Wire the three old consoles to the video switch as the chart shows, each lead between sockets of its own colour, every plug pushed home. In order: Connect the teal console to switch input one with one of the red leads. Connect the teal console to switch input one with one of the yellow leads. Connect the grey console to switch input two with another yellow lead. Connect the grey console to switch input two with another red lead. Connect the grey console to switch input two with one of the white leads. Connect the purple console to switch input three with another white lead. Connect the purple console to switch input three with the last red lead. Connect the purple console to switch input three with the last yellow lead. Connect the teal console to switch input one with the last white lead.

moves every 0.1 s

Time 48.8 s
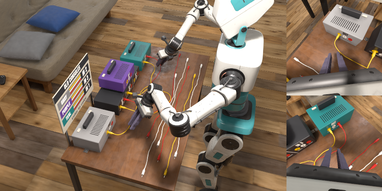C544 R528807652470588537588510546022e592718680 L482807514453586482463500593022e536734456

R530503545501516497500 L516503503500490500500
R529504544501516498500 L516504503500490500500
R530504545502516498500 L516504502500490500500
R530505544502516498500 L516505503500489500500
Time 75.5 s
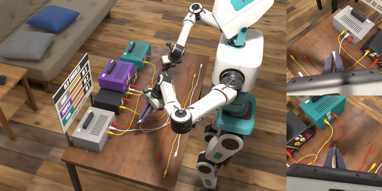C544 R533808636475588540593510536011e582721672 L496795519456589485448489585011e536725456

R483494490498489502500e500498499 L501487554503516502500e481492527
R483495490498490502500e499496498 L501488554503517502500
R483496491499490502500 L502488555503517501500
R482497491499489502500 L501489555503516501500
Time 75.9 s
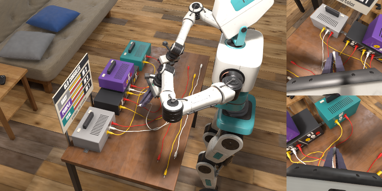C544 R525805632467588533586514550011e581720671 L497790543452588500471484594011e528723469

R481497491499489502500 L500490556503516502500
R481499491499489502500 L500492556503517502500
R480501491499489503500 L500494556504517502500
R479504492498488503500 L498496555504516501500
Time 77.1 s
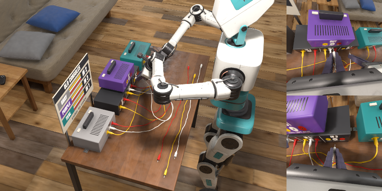C544 R500815626446584500537525589011e585725675 L490791596459584537530474592011e521727497

R495504502499495501500 L495505501
L497502500
hold
L500500500
R500500500
hold
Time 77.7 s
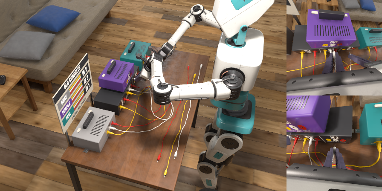C544 R499817627445583495530526592011e585726675 L488793597459583537530474592011e521728497

R495501502 L495500501
R487501504 L489501503
R486501504 L487501504
R490500503 L490500503
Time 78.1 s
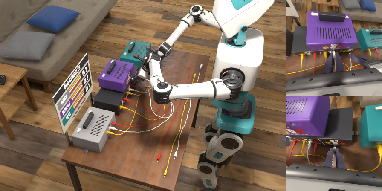C544 R495817628445583495530526592011e584726674 L485793598459584537530474592011e520728499

R492499502 L491499502
R491498503 L491498502
R488497505 L488497503
R484497506 L484497504
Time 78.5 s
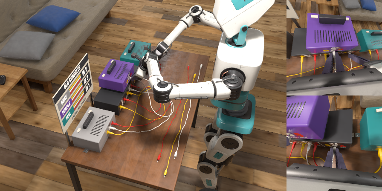C544 R492817629446584494530526592011e582726672 L482793599460584537530474592011e520728500

R486497505 L486497504
R487497505 L487497503
R495498502 L492498502
R500499500 L500500500
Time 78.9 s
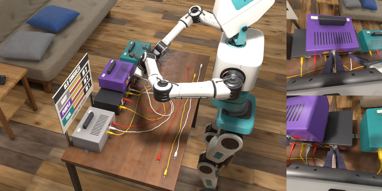C544 R491817630446584494530526592011e582726672 L480793599461585536530474592011e520728501

R501500499 L502500499
hold
R501499500
hold
R501499500500500500511 L502500499500500500511
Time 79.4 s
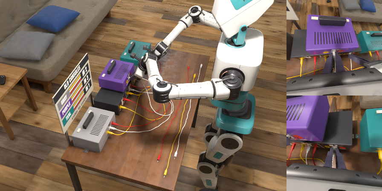C544 R491817630445583495530526592011e582726672 L480793599459583537530474592011e520728500

hold
hold
hold
L501499499
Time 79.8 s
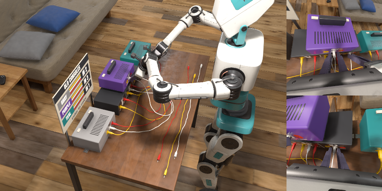C544 R491817630445583495530526592022e582726672 L481793599459583537530474592022e520728500

R504497500 L503496497
R510491500 L507491494
R516486501501504499500 L511489486499498500500
R520485504501509498500 L512490478499495499500
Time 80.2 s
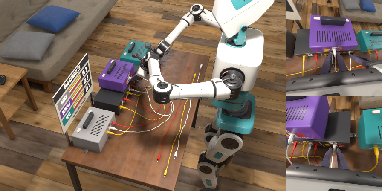C544 R495813630445584496533525591022e585724675 L484790596458583536529474592022e521726497

R527487509501513498500 L514494467498490499500
R533489514501516498500 L515497456497486499500
R535491517501517497500e512491509 L515500451497484498500
R535493518501516496500 L514504448497483498500
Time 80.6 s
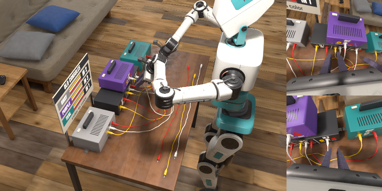C544 R509808635449585509553523582022e590720679 L490788578454585526511477597022e522724486

R534496518502516497500 L512507447497482498500
R534498519502516497500 L511509448497482498500
R533499520501515496500 L511510448496483498500
R533500519501515496500 L512511448496483498500
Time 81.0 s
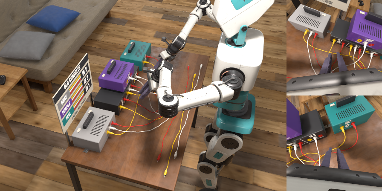C544 R524806643456587522571519567022e596719683 L495791555451587510485481597022e526725474

R533501519502516497500 L512512448497482498500
R533502519502516497500 L511513448497482498500
R533503519501515497500 L511514449496483498500e513502476
R533504519501515497500 L511514450496483498500e513501479
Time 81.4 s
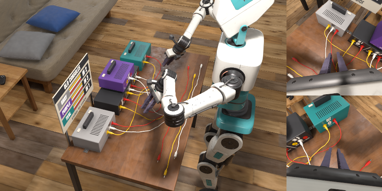C544 R538807651466588533586515549022e601719686 L500797532453588493459485590022e531726462

R533505518502515497500e510502505 L512514450497483498500
R533505518502515496500e509502504 L512515450497483498500
R533504518502516497500e510500505 L513516450497482498500
R534506517501516497500e512504505 L514516451496482498500
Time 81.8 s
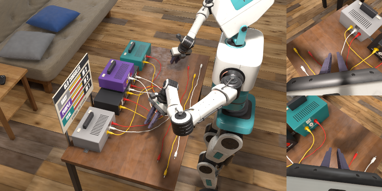C544 R553809659479588541596510528022e607720688 L505803510459589478437490577022e539728452

R534508516501516497500e512505505 L515517452496483498500
R535509515501516497500 L516518453497483498500
R534509512502516497500 L517518456497484498500
R532510510502517496500 L518517462497484499500
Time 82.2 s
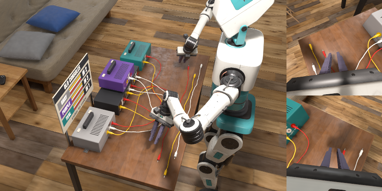C544 R567812665491588546600507507022e612723691 L511810491468588466421495561022e548729443

R527510506502517496500 L517515471497484499500
R522509502501517497500 L515512480497484498500
R515507500501517497500 L512509488497486498500
R510505499501515497500 L509506495498488499500
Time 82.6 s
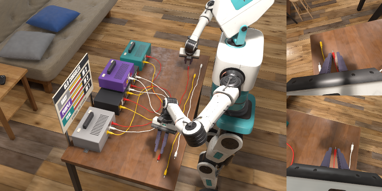C544 R578816667510587548597501478022e611726690 L518817479481587455408499538022e549731442

R505503499501510498500 L504502498499492499500
hold
L501500500
hold
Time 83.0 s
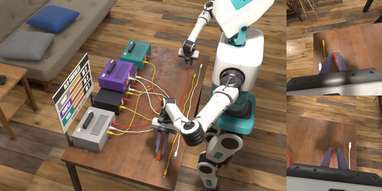C544 R580817666516587547595500469022e609727689 L520817479485587453405500531022e548732443

Le502505498
R499505499500497500500 L499505499
R499511499500493500500 L497511498
R499517499500491500500 L497517498499501501500
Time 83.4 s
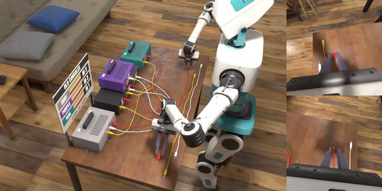C544 R579819666514587548596500472022e609729689 L519819479485587453405500531022e548734443

R499521499500490500500 L499521498
R499518499500493501500 L499518499500501500500
R500511499500497501500 L499512500
R501506500500499500500 L500506500
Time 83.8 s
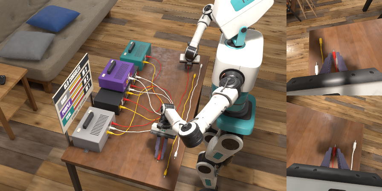C544 R579827666508587549599500484022e608732689 L519827478484586452405500533022e547736445

R500502500
hold
R500501500500500500478 L500501500500500500478
hold
hold
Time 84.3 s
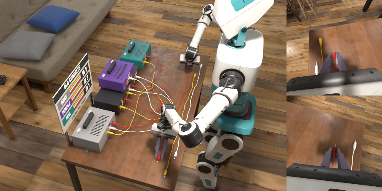C544 R579827666508586550599500484022e608733689 L519827478484586452405500533022e547737445

hold
L500501500
hold
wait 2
R496497501500498501500 L497495502501502500500
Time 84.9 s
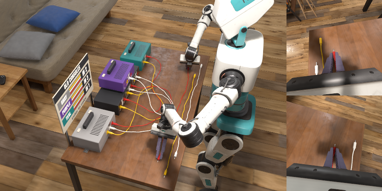C544 R579827666508587550599500485011e608733689 L519827478484586452406500533011e547737445

R491491501499495501500 L493488506501504500500
R484484499499490502500 L489477517501508501500
R477480496499486502500 L487469528502513501500
R473479493499485502500 L487468537503516502500
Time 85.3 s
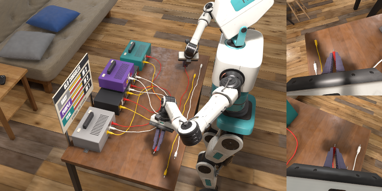C544 R573821665499587549600502498011e609729689 L515818485477587457410498544011e546734445

R473481490498486503500 L488471542503516502500e484491514
R473484488498487503500 L490474545502516501500
R473486487499487502500 L492476547502516501500
R473488487499487502500 L493479549503516501500
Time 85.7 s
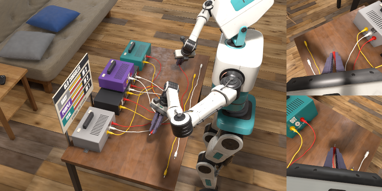C544 R561814660486588545598506519011e607725688 L510806505466588467424494565011e538731454

R474489486498488503500e492489496 L493481549503516502500
R474489485498488503500e492490496 L494481550503517502500
R474490484499487502500 L495482551503517501500
R474492484499487502500 L495484551503516501500
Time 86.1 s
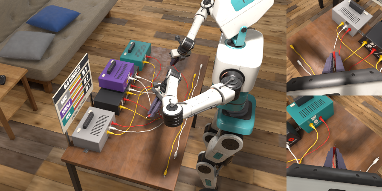C544 R547808653473588539591510539011e602721686 L508797530457588483445490583011e529729466

R474493485498488503500 L494485551503516502500
R474493484498488503500 L495486552503517502500e487490528
R474494484499488502500 L495486553504517501500
R473495484499487502500 L494487552504517501500
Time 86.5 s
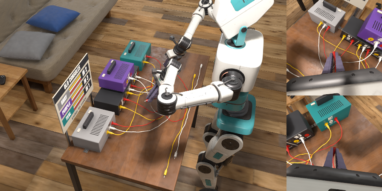C544 R536806646464588531582514555011e599719684 L506791553452588498468485594011e524725479

R473496484498487503500 L494489552503517501500
R473498484498487503500 L494490553503516502500
R472500485498488503500 L493490554504516502500
R471501485498487503500 L492492553504517502500
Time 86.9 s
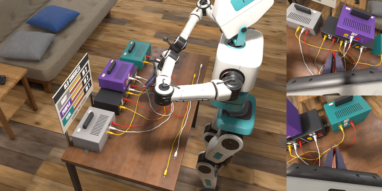C544 R525805640456587523571518568011e595719682 L503787574452587512489481598011e521724492

R470504485499486502500 L491496552503517502500
R469508487499486503500 L488500551503517502500
R468513489498485503500 L486504549504516501500
R470517494498483503500 L484510538504515501500
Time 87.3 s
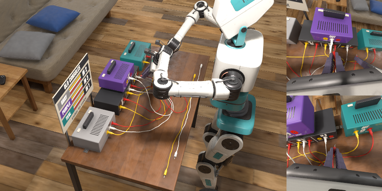C544 R511808635450586511554522581011e591722680 L499786596455585527514477596011e520725503

R475519498498483504500e498507499 L484514526503514502500
R483516501498485504500e504505503 L486513514503511501500
R489511503498487503500 L489511506502506501500
R493508504499492501500 L492509502
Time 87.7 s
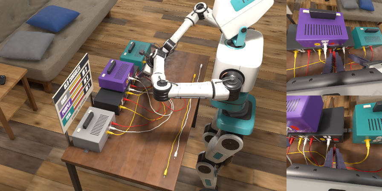C544 R503815635445583496532526591011e591725680 L493792604459583537530474592011e520729504

R494505503 L494505501500501500500
L497503500
hold
hold
hold
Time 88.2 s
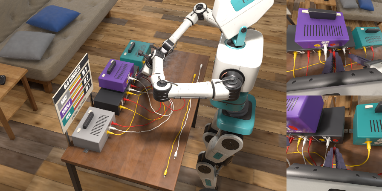C544 R501817635445583495530526592011e591725680 L491793605459583538531474591011e520730505

hold
R493500501 L492501502
R487500503 L486501504
R487501503 L487500505
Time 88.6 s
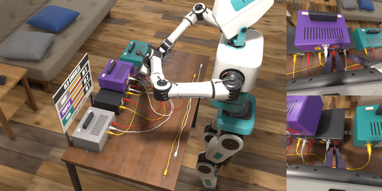C544 R498817636445583495530526592011e589725678 L488793605459583537531474592011e521730506

R491500503 L490499504
R492498503 L491498502
R490497504 L490498502
R486497505 L486497504
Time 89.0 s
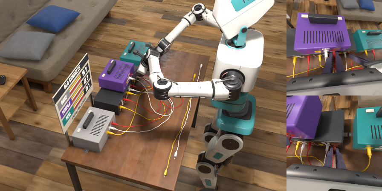C544 R495817637446584494531526592011e587725677 L485793607460584537531474592011e521730507

R484497506 L484497504
R486497505 L486497504
hold
R496498501 L496499501
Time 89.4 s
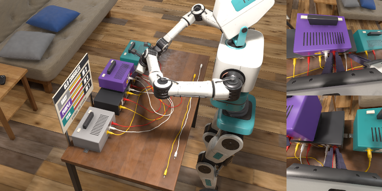C544 R493817638447584494531526592011e586725676 L483793607461585537531474592011e521730509

R500499499 L501500500
R501500499 L501500499
hold
hold
R501499499500500500511 L501500500500500500511
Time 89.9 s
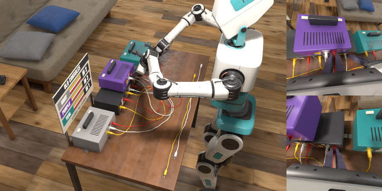C544 R493817638445583495531526592011e587725677 L483793607459583538531474591011e521730508

hold
hold
hold
L501499499
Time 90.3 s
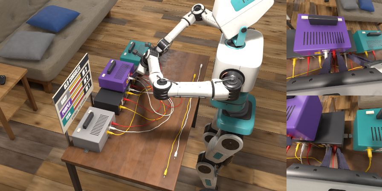C544 R494816637445583495531526592022e587725677 L483793607459583538531474591022e521730508

R505495500 L504495495
R512489499500501500500 L508490490500499500500
R518486499500506499500 L512488480500498500500
R523486500501511498500 L513490469499495500500
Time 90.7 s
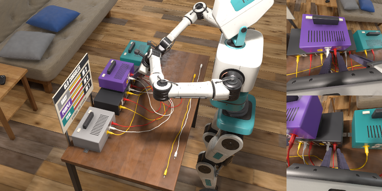C544 R498813637445584497534526590022e590723679 L487790602459583537530474592022e520728502

R527487501501512498500 L513494458498491499500
R529490503501513498500e508491505 L514498450498487498500
R530493504501513497500 L513501447497485498500
R530494504501513497500 L512503446497485498500
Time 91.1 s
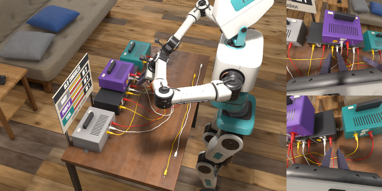C544 R511808638448585509552523582022e594720681 L492788582454585527513476596022e522726488

R529496504501513497500 L511505446497485498500
R528497504501512498500 L510507445497485498500
R528499504501512498500 L510508445496485498500
R529500505501512497500 L510509445496485498500
